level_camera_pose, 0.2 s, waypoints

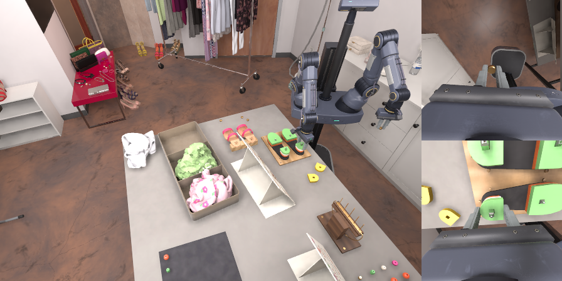R 500 1163 1063, 0 100 0, -31 0 95, 51. L 937 1036 1064, 0 100 0, -98 0 22, 18. Base. Camera 1241, -5 71 70, 100 7 0
R625791516500600500469500595051 L734759516500600500402500522018 B500500500

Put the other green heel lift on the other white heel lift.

R625791516500600500468500595067 L734759516500600500402500522000
